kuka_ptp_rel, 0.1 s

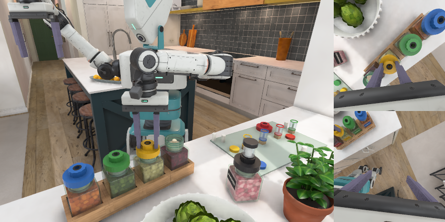R joints -5 136 34 80 -43 115 -161, 343 -377 408, 0 0 -100, 0 -100 0, 128. L joints 104 9 -89 64 -79 98 -121, 534 35 160, 0 0 -100, 5 -100 0, 42. Torso joints 391. Base. Camera 1068 134 500, -92 -6 -39, -7 100 0

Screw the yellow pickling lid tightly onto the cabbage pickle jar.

R: PTP_REL {A1 -0.02, A2 -0.07, A3 -0.03, A4 -0.03, A5 -0.06, A6 0.01, A7 -0.07}
L: PTP_REL {A1 0.01, A2 -0.11, A3 -0.02, A4 -0.12, A5 0.00, A6 0.01, A7 -0.02}
L: GRIP(54.2)
